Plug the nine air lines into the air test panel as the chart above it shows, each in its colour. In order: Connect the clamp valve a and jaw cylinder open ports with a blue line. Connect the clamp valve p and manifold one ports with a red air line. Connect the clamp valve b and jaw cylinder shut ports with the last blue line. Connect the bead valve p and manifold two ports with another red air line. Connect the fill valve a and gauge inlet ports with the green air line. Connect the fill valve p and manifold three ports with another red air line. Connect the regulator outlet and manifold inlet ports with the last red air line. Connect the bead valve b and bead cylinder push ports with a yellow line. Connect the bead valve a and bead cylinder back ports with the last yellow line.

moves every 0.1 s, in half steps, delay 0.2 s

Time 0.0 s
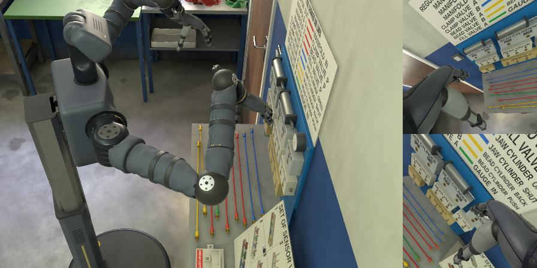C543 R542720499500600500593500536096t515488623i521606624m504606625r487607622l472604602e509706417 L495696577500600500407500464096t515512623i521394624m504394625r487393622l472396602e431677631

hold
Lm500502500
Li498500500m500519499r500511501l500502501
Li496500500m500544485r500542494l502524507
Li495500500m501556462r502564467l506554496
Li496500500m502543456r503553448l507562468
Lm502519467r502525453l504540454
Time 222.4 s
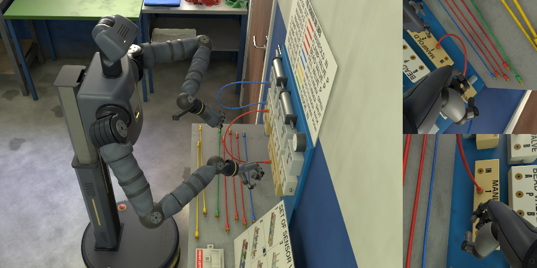C543 R562821514561569460565486574010t517529606i518565608m506543574r490541566l478539559e459801463 L520800596544545578436455562010t518471606i518435608m507457574r490460566l479461559e502742647

R496518468500528504500 L498552536481468488500
R497516471500528504500 L508550538483468488500
R499516471499528506500 L518550538483468488500
R498514473500526504500 L529552539481468488500
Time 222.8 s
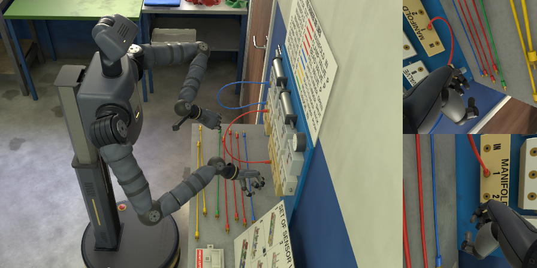C543 R561825506548571448580489559010t517529606i518565608m506543574r490541566l478539559e458804468 L518811603529552580419470550010t518471606i518435608m507457574r490460566l479461559e499751651

R500512474498524504500 L538552538481468488500
R499512478498524504500 L544550539482468486500e484518517
R501510477500526504500 L553548538482470486500
R500512474500526504500 L561548535481470488500
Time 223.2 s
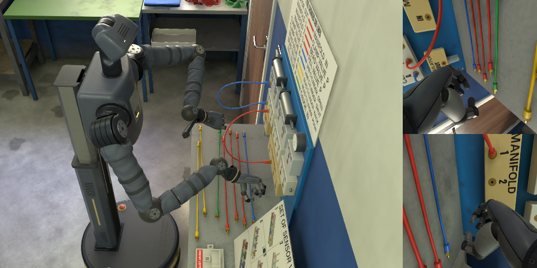C543 R561829500535572440590492543010t517529606i518565608m506543574r490541566l478539559e459806473 L524822611515561578407483531010t518471606i518435608m507457574r490460566l479461559e494757656

R499512471499528506500 L571546528481468488500
R496516468499530506500 L582540518483470488500
R496518463499532506500 L592526498487476490500e518514464
R494518463499530506500 L596512480489484491500e528506451
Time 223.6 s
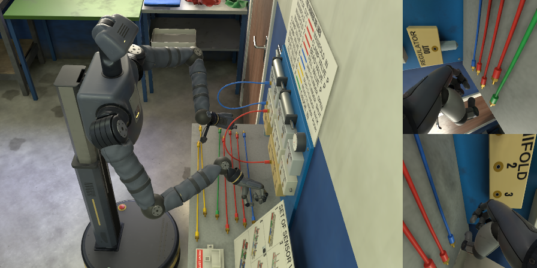C543 R560831494519574435597496523010t517529606i518565608m506543574r490541566l478539559e461806478 L537833618503569572401495510010t518471606i518435608m507457574r490460566l479461559e493761655

R496514468500524504500 L581500474492490494500
R496510479501518503500 L555496478
R498506490 L530496487499498497500
L509498495499500497500
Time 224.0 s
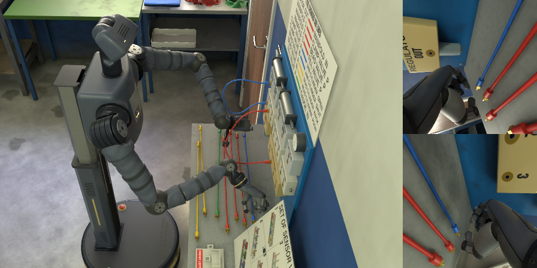C543 R559835487503574433600500504010t517529606i518565608m506543574r490541566l478539559e463806481 L555836615498574567400499498010t518471606i518435608m507457574r490460566l479461559e498763646

hold
hold
hold
R498506499 L501506498501502509500
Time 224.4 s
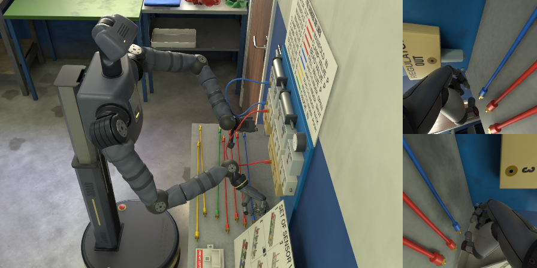C543 R558835486501574433600500501010t517529606i518565608m506543574r490541566l478539559e463806481 L557835614499574567400500498010t518471606i518435608m507457574r490460566l479461559e498763645

R498512499 L503514499500502515500
R498516499 L503516499498502519500
R500518500 L501518498499502517500
R500524500 L501524498500502511500
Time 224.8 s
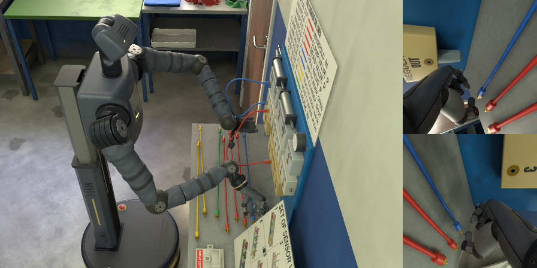C543 R558837486501574433600500501010t517529606i518565608m506543574r490541566l478539559e462806481 L557837614494574567400493499010t518471606i518435608m507457574r490460566l479461559e499763644

R502526501 L501530498
R508518501 L509520499501500494500
R517508501 L520508500500500485500
R522504501 L524502500500500480500
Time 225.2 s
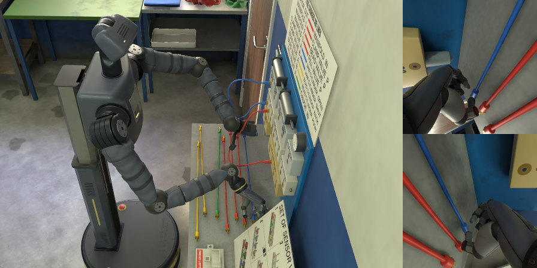C543 R558842486501574433600500501010t517529606i518565608m506543574r490541566l478539559e462807482 L558842614490574567401487499010t518471606i518435608m507456574r490460566l479461559e499765641

R522508501 L522504499499502482500e503502493
R509510499 L511508500500502489500
R498510499500498500500 L499508502
R494506499
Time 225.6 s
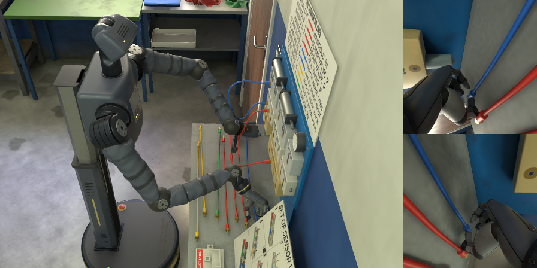C543 R563843486501574433600500501010t517529606i518565608m506543574r490541566l478539559e465805484 L562843614499575567400499500010t518471606i518435608m507456574r490460566l479461559e499766640

hold
hold
Rt500504500i500496500 Lt500497500i500504500
Rt500505500 Lt500496500i500505500
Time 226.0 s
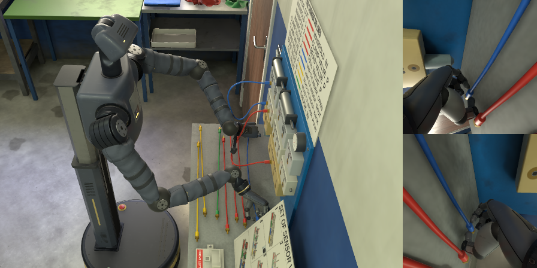C543 R562844486501574433600500502010t517529606i518565607m506543574r490541566l478539559e465806483 L562844614500574567400500500010t517471606i518435608m507456574r490460566l479461559e499767640

Ri500495500
Ri501495500 Lt500497500i500505500
Li500505500
Rt501497500i500499500 Lt500499500
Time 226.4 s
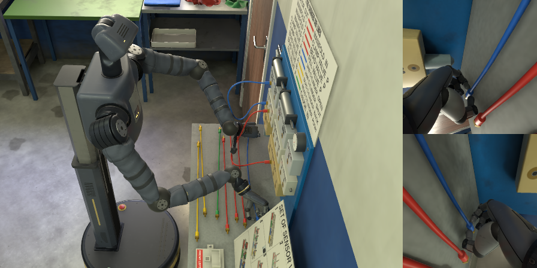C543 R562844486502574433600500502004t517534606i518561607m506543574r490541566l478539559e465806483 L562844614500574567400500500005t517467606i518439608m507457574r490460566l479461559e499767640

Rt501505497i501494497m500500499r500500498l500500499 Lt501496497i501506497m500500499r500500499
Rt502513492i503487492m500500497r500500497l501500497 Lt502488493i503512492m500500497r500500497l501499498
Rt503519490i504483489 Lt503481489i504517488
Rt502516491m500500497r500500497 L498504499500500500500t502483490m500500497r500500497l501499497
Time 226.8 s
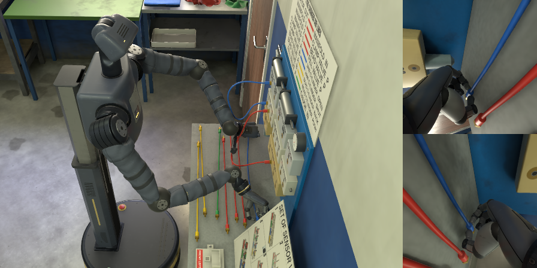C543 R562844486502574433600500502002t518534605i518559607m506543573r490541565l478539559e465806483 L562844614500574567400500500003t518466606i518441608m507457573r490460566l479461559e499767640

Rt502517491i501481488m500500497r500500497l501500498 Lt502481490i503519488m500500497r500500497
Rm500500497l500500498 Lt502481489m500500497l500500498
Rm500500497r500500497l500500498 Lm500500497r500500497l500500498
R498498499t502518489m500500497l500500498 L499500502m500500497l500500498
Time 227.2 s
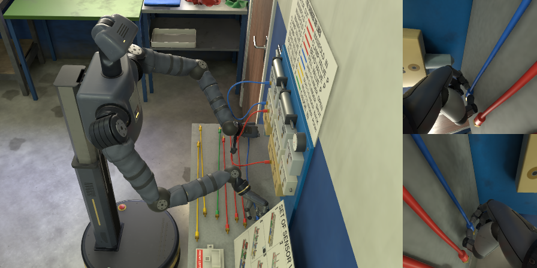C543 R562844486502574433600500502001t518535606i518559607m506543569r490541562l479539556e464806483 L562844614500574567400500500002t518466606i518441608m507456569r490460562l479460556e499767640

R493478501500498500500m500500497r500500497l500501498 L492480499500502500500
R488456502503494497500t502517490i504483489m500500497l500501498 L482458497498508499500m500500497r500499497l500499498
R488454503504488495500t502512493i503487492m500500497r500501497l500501498 L461452494499512497500t501485491i503516489m500500497l500499498
R491464505507484494500t501508496i502491495l500501498 L436462492499514497500t501489494i503512492r500499497l500499498
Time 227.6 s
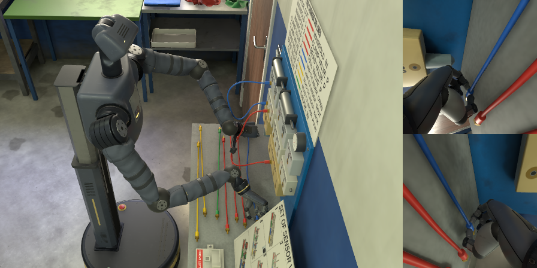C543 R561841487502575433600500503001t518535606i518559608m507543566r490540559l479540553e463806481 L561841614501575567400500501002t518466606i518441608m507456566r490460560l479460554e498764644

R498474506508482492500t501507496m500501498 L413474489497518497500t500491495i502511493m500499498r500499498l500499498e479484550
R502482505508480492500r499501499l500501499 L399480487494522498500t501489495i501513492e474486550
R504486506508480491500m500502499r499502499 L391484486496522498500t502488494i500514491r500499499e471494546
R503484508511478490500 L392480484497524497500t503485492i502516489r500498499e473498538
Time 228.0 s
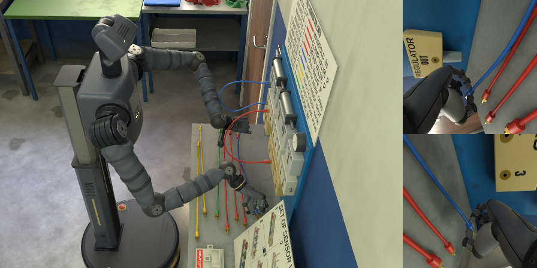C543 R560834488514577438599494515002t518535606i519559608m507544563r491541556l478541551e459807475 L546834611512576564401503514002t517465605i520441608m507456563r490459556l478459551e493761655

R504484517513472490500 L403468478495528496500t503483491i500517488e477492534
R505480524514470488500t500509496i501490495 L419452471495532496500t503481489i503519486e482482531
R506478535514468487500 L448434464495532496500e489474526
R507476544514468487500t500508496i501491495 L475422461495534496500e496460520
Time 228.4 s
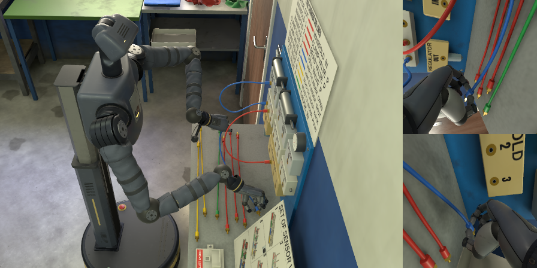C543 R561831491530580448594486532003t518534606i519559608m507545562r490543556l478542551e455806468 L526828607526578558406507533002t518466606i519442608m507455563r490457555l478458551e488759662

R507476549514468487500t501509496i502490494 L502414460493534495500e498448521
R508476551512468488500t501511494i502488492 L520410459493532495500t502482490i503517488e498444521
R507476555512470488500t501513493i503487491 L533410458495530496500t502482489i503518487e499442517
R507476555514472488500t501511494i503488492 L542410459495530496500t502483491i503516489e496442514
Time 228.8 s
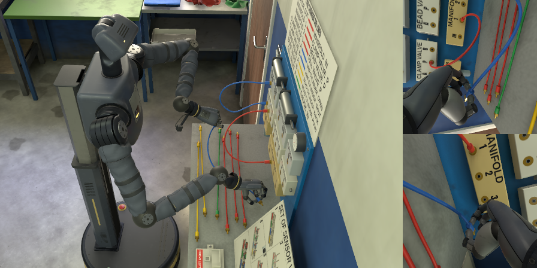C543 R564826501548581466582473551003t518534606i518559608m507545562r490543556l478542551e454804463 L522811598542578546417513555002t518466606i519442608m507455563r490457555l478458551e487749667

R507474560514470488500t501510495i502489493 L547410462493530495500t502482489i503518487e490442518
R507470564514470488500t501509496i502490494 L546408463493532495500t502481488e485442520
R506466572514470488500t501510495i500489493e511488494 L547408468493532495500e480444522
R505460580514468487500t502513493i503487492e535480489 L545412471493534495500e476448520
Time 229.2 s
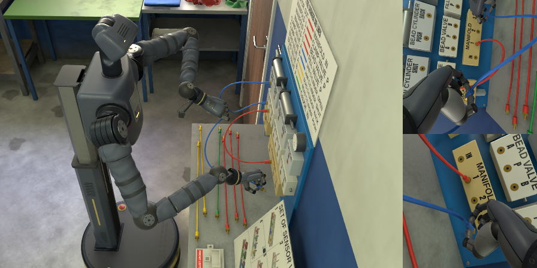C543 R566820515560578485566461564003t517534606i519558608m507545562r490543556l478542551e456800460 L532791589554578532432517571002t518466606i519442608m507455563r490457555l478458551e486736670

R504454587514468487500t502515492i502485490 L543418477493534495500e474456519
R505450589514468488500t502513493i503487492 L540424482492532494500e472460519
R503448593512470488500t502515492i503485491 L535434489492530494500e472466519
R502448590512472488500t502517491i503484489 L530444496493530495500e477476514
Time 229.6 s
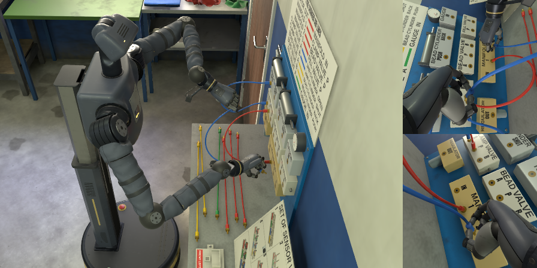C543 R567811533568573507546449573003t518534606i519558608m507545562r490543556l478542551e465796460 L541773582562577515452523585002t518466606i519442608m507455563r490457555l478458551e481726674

R499448593513474490500t502516491 L529452497495530496500e478474515
R502450592511474490500t501513493i502487492 L533458499495528496500
R500454591511472490500i502488492 L542468499493528495500
R501456588513472490500t501510495i501490494 L547478496493530497500
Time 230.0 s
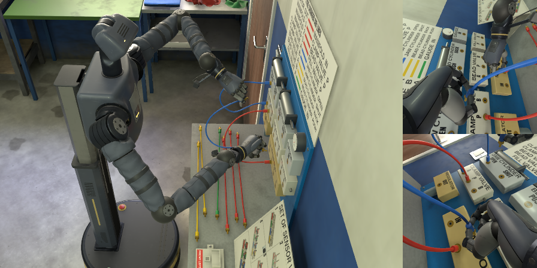C543 R567800554571565527527440575002t518534606i519558608m507545562r490543556l478542551e476790464 L548761580566575498472527592002t518466606i519442608m507455563r490457555l478458551e477720676

R500470565510478491500t502511495i496489492 L542492499494524498500
R500484541507486494500t504512494i495488492 L535498500497514497500e510458478
R498492525503490497500i499487491 L528504501499508497500t502482490e514498488
R498492525503490497500t503508497i500491494 L527504498497508497500t502487493i502514491m500499499e516530498
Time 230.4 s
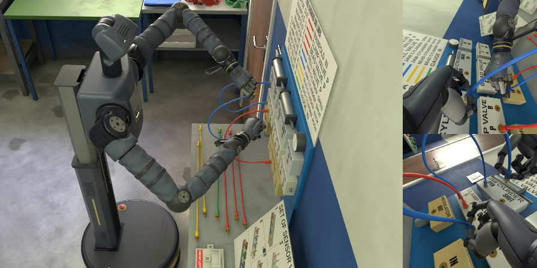C543 R567792570569558544509433574001t516535605i521558608m507545562r490543556l478542551e486780467 L558758580566573483490532594002t518466606i519442608m507455563r490457555l478458551e478710672

R502494527504490495500t502507497i501492495 L527508498497510497500t502488494i502513492e518556503
R503492529504490495500 L530510500498512499500t502485492i502515489e517572505
R507488529503492497500 L532510501498510499500t503483491i502517488m500500501e520572498
R509488525503494499500 L529510499498508499500t503481490i501519486
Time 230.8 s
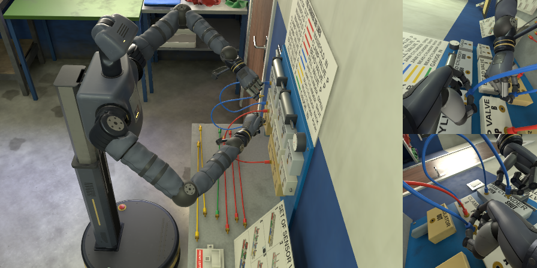C543 R567790576567554551502431572002t518534606i519558608m507545562r490543556l478542551e491774469 L563759579567571477497533594002t518465606i521442608m507454562r490457555l478458551e482720672

R504492515 L516506498i503519486
L505500498499500497500t503481489
Lt502484491i503516489
L496498498t502488494i502512492m500500499l500499499
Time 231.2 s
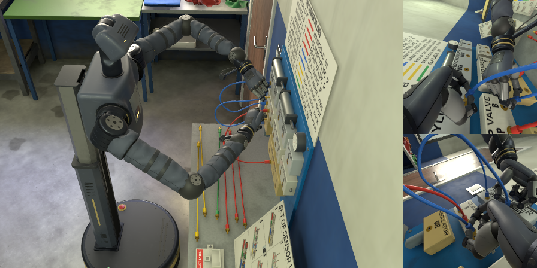C543 R569789581566553554499430571002t518534606i519558608m507545562r490543556l478542551e494771472 L569761579565571473501534594002t518466606i519442608m507455563r490457555l478458551e484727671

Lt501492496i501509494
Li502509494
hold
hold
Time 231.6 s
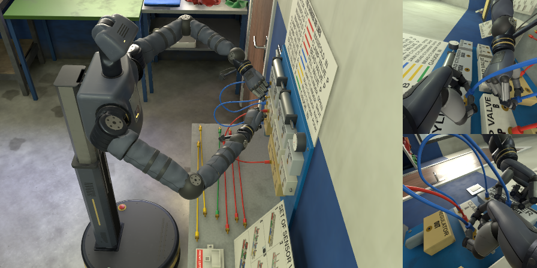C543 R568788581566553554499430571002t518534606i519558607m507545562r490543556l478542551e494771472 L568760579566570474501534594003t518466606i518442608m507455562r490457555l478457550e484727671

hold
Lm500500501l501501501
hold
hold
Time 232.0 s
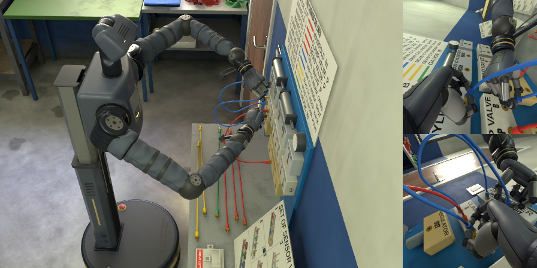C543 R568788581566553554499430571002t518534606i519558607m507545562r490543556l478542551e494771472 L568760579566570474501534594003t518466606i519442608m507455562r490457555l478457550e484727672

hold
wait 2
L500500500
hold
hold
